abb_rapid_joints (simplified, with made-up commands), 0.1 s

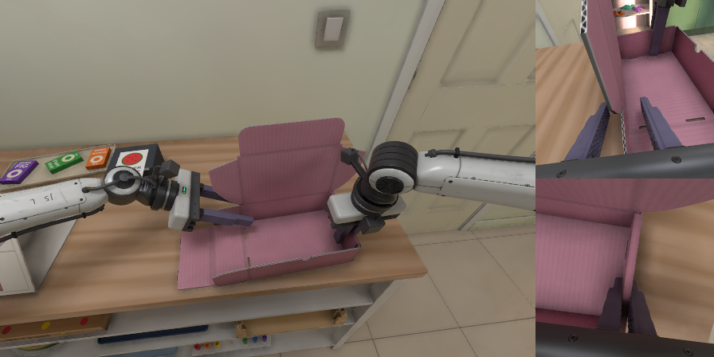R joints 85 38 -99 107 74 -74 -124, 466 -134 18, 17 4 -98, 28 -96 1, 9. L joints 61 58 -84 100 -53 31 -69, 493 97 49, 25 -82 -51, -96 -28 -2, 50. Torso joints 392. Base. Head 6 45. Camera 151 9 504, 71 7 -70, 10 -99 0
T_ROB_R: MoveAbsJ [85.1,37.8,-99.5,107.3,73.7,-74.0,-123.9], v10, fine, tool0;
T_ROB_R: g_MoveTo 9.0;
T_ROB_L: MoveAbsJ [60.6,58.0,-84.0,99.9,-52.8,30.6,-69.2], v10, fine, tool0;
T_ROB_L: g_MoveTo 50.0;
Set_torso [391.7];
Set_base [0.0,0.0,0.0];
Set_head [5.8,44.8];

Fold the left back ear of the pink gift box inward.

T_ROB_R: MoveAbsJ [85.2,37.2,-99.7,106.9,73.7,-74.6,-123.9], v30, fine, tool0;
T_ROB_R: g_MoveTo 0.0;
T_ROB_L: MoveAbsJ [74.2,60.1,-94.6,103.9,-68.1,36.6,-49.0], v600, fine, tool0;
Set_base [0.0,0.1,0.0];
